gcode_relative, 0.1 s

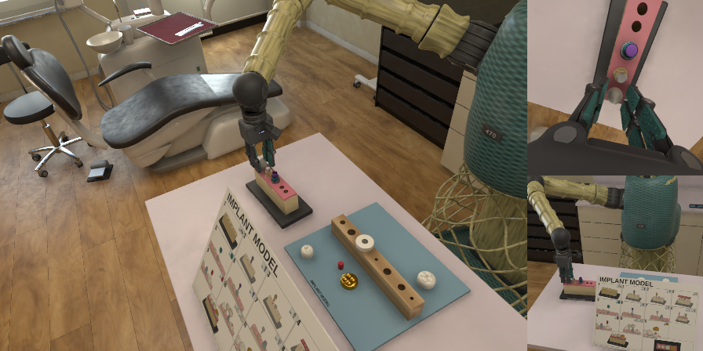R 752 -260 109, 0 0 -100, 99 15 0, 32. Base. Camera 982 545 794, -20 -72 -66, -92 37 -12

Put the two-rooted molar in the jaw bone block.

G91 G1 X-0.2 Y0.1 Z10.7
